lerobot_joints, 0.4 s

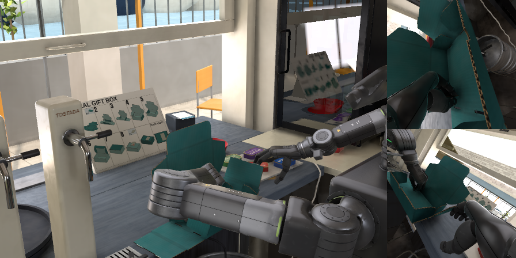R joints 127 63 -144 114 -20 -3 122, 505 -216 97, 36 33 -87, 71 50 49, 67, tips 15 6 125, 21 87 125, 4 87 126, -13 88 122, -27 89 109. L joints 100 31 -112 97 53 -44 21, 569 89 26, 40 30 -86, -55 83 4, 0, tips 14 -40 125, 21 -52 125, 5 -53 125, -10 -43 56, -22 -41 51. Torso joints 378. Base. Camera -378 930 729, 70 -64 -31, -68 -73 -2
{"right_j1.pos": 126.7, "right_j2.pos": 63.2, "right_j3.pos": -144.4, "right_j4.pos": 113.5, "right_j5.pos": -20.4, "right_j6.pos": -2.9, "right_j7.pos": 122.0, "right_grip.pos": 69, "right_thumb_x.pos": 14.9, "right_thumb_y.pos": 5.7, "right_thumb_z.pos": 124.5, "right_index_x.pos": 21.0, "right_index_y.pos": 87.3, "right_index_z.pos": 125.5, "right_middle_x.pos": 4.0, "right_middle_y.pos": 87.4, "right_middle_z.pos": 125.7, "right_ring_x.pos": -12.8, "right_ring_y.pos": 88.0, "right_ring_z.pos": 121.7, "right_little_x.pos": -26.9, "right_little_y.pos": 89.4, "right_little_z.pos": 109.1, "left_j1.pos": 99.6, "left_j2.pos": 30.8, "left_j3.pos": -112.5, "left_j4.pos": 97.3, "left_j5.pos": 53.5, "left_j6.pos": -44.1, "left_j7.pos": 20.8, "left_grip.pos": 0, "left_thumb_x.pos": 13.6, "left_thumb_y.pos": -40.3, "left_thumb_z.pos": 124.6, "left_index_x.pos": 21.4, "left_index_y.pos": -52.3, "left_index_z.pos": 124.5, "left_middle_x.pos": 5.1, "left_middle_y.pos": -52.5, "left_middle_z.pos": 125.1, "left_ring_x.pos": -10.2, "left_ring_y.pos": -42.9, "left_ring_z.pos": 56.2, "left_little_x.pos": -22.0, "left_little_y.pos": -41.3, "left_little_z.pos": 50.8, "t1.pos": 378.2, "forward.pos": 0.0, "left.pos": 0.0, "turn_left.pos": 0.0}

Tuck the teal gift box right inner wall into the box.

{"right_j1.pos": 121.8, "right_j2.pos": 60.3, "right_j3.pos": -138.2, "right_j4.pos": 126.2, "right_j5.pos": 6.2, "right_j6.pos": -32.9, "right_j7.pos": 106.6, "right_grip.pos": 70, "right_thumb_x.pos": 15.0, "right_thumb_y.pos": 6.2, "right_thumb_z.pos": 124.4, "right_index_x.pos": 20.8, "right_index_y.pos": 87.6, "right_index_z.pos": 125.5, "right_middle_x.pos": 4.1, "right_middle_y.pos": 87.1, "right_middle_z.pos": 125.7, "right_ring_x.pos": -12.7, "right_ring_y.pos": 87.6, "right_ring_z.pos": 121.7, "right_little_x.pos": -27.3, "right_little_y.pos": 89.9, "right_little_z.pos": 109.0, "left_j1.pos": 99.3, "left_j2.pos": 30.7, "left_j3.pos": -112.5, "left_j4.pos": 97.1, "left_j5.pos": 53.3, "left_j6.pos": -44.0, "left_j7.pos": 20.9, "left_grip.pos": 0, "left_thumb_x.pos": 20.6, "left_thumb_y.pos": -70.3, "left_thumb_z.pos": 110.6, "left_index_x.pos": 19.8, "left_index_y.pos": -39.5, "left_index_z.pos": 118.9, "left_middle_x.pos": 5.2, "left_middle_y.pos": -40.5, "left_middle_z.pos": 118.8, "left_ring_x.pos": -10.4, "left_ring_y.pos": -43.2, "left_ring_z.pos": 56.1, "left_little_x.pos": -21.5, "left_little_y.pos": -41.2, "left_little_z.pos": 50.9, "t1.pos": 379.6, "forward.pos": 0.1, "left.pos": -0.1, "turn_left.pos": 0.0}
